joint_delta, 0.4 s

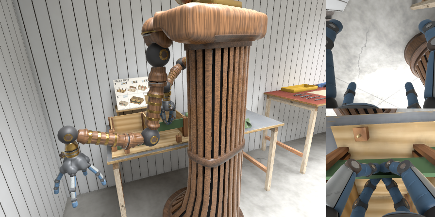R joints 18 80 -123 133 59 -75 101, 331 7 160, 1 -1 -100, 93 36 1, 8, tips 0 -13 176, 11 -3 176, -2 14 176, -13 3 176. L joints 84 6 -4 107 1 -114 73, 160 721 78, 0 0 -100, 89 -45 0, 195, tips 0 110 179, 110 0 179, 0 -110 179, -110 0 179. Torso joints 457. Base. Camera -696 828 683, 76 -58 -30, -62 -78 -7

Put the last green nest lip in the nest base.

R499491491492489503498492t493528478i467522472m520462467r537478468 B500500500
